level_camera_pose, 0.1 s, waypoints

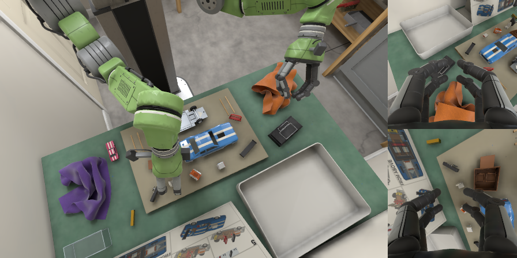R -79 528 49, -4 94 -35, -8 34 94, 42, tips 18 -29 147, 18 29 146, -18 29 146, -18 -29 146. L 276 493 290, -14 67 -73, -98 0 19, 16, tips 18 16 147, 18 -16 146, -18 -16 146, -18 16 146. Base. Camera 643, -3 94 35, 100 3 0
R480632262496594465492534594042t500500500i500500500m500500500r500500500 L569623323486567427402500519016t500500500i500500500m500500500r500500500 B500500500

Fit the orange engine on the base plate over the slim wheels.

R488633263486593466444521580042i500500499m500500499r500499500 L569623323486568428402500519015
